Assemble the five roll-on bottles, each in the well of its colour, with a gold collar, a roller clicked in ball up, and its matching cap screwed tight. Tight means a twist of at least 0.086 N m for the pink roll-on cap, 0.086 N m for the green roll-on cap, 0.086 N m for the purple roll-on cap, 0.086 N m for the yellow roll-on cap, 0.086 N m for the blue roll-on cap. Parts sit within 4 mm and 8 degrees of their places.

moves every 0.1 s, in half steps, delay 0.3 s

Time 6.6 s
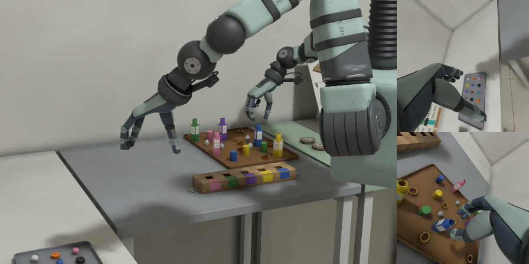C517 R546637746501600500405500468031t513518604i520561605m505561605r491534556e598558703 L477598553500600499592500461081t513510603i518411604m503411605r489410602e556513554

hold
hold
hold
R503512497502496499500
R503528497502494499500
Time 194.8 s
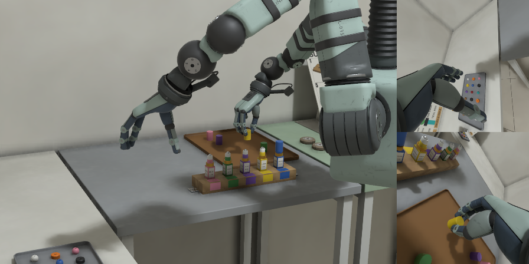C517 R536639719501600500417500445014t512526605i520551606m505553605r492535547e586549695 L477598554500600499592500461081t513510603i518411604m503411605r489410602e556513554

R518472392499470498500t502518494i497489496m500493496
R518480392499470498500t503518494i497488496m500492497
R517486395500470500500m500493497
R515496408500474500500
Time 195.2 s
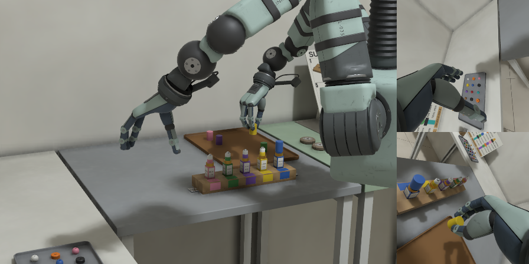C517 R539630699500600501429501430013t512526605i521551606m505552605r492536547e584535684 L477598553500600499592500461081t513510603i518411604m503411605r489410602e556513554

R514502423498478501500t503516495i498490496m500494497
R510506448498486501500t503513496i498491497m500495498
R506508473500492500500
R502508489
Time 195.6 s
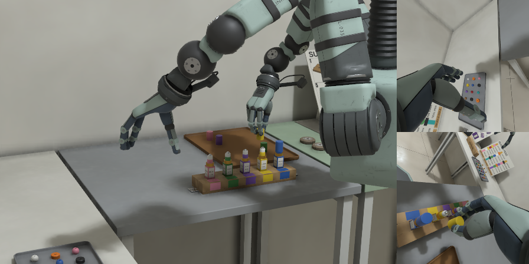C517 R542628679500600501444501417013t511526605i521551606m505552605r492536547e580527672 L477598553500600499592500461081t513510603i518411604m503411605r489410602e556513554

Rt502514496m501496498
hold
hold
hold
